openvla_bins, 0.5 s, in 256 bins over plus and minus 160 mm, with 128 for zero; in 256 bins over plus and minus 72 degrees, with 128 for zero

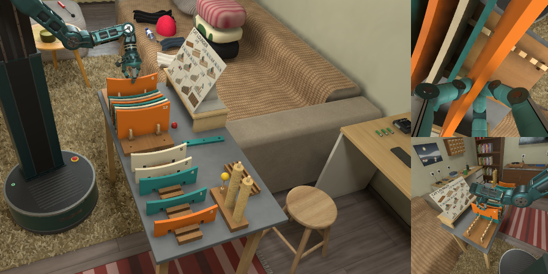R -376 -298 1835, -12 74 66, -40 -65 65, 6, tips 0 -19 152, 5 3 151, -7 4 148. Base. Camera 2014, 11 -74 -66

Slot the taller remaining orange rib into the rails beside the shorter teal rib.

126 140 139 127 128 127 0 128 128 128 128 128 128 128 128 128 128 128 128
